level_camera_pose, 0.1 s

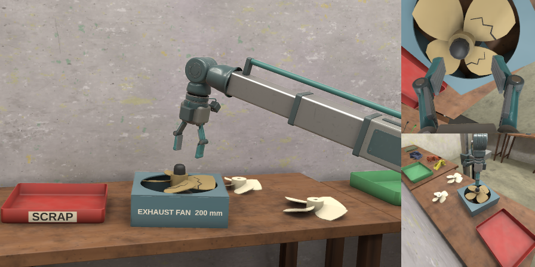R -21 338 1672, -13 99 8, 81 15 -57, 64. Base. Camera 524, 1 17 99, 100 -4 0
R495584668487599508581515443064 B500500500

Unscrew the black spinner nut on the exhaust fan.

R488590670498600501578502437061
